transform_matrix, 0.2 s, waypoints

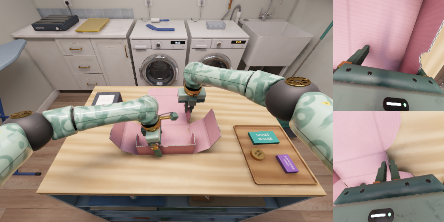R 602 -105 59, 8 0 -100, 3 -100 0, 12. L 451 30 16, 0 -18 -98, -100 -1 1, 101. Base. Head 0 47. Camera 130 0 554, 68 0 -73, 0 -100 0
right matrix: 0.997 0.027 0.079 0.602 0.027 -1.000 0.001 -0.105 0.079 0.001 -0.997 0.059; gripper: 0.012
left matrix: 0.016 -1.000 -0.003 0.451 -0.984 -0.015 -0.176 0.030 0.176 0.005 -0.984 0.016; gripper: 0.101
base: 0.000 0.000 0.000
head: -0.001 0.821

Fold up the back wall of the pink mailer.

right matrix: 0.997 0.027 0.066 0.604 0.027 -1.000 -0.002 -0.105 0.066 0.004 -0.998 0.051; gripper: 0.009
left matrix: 0.016 -0.999 -0.033 0.451 -0.984 -0.010 -0.175 0.030 0.175 0.036 -0.984 0.009; gripper: 0.102
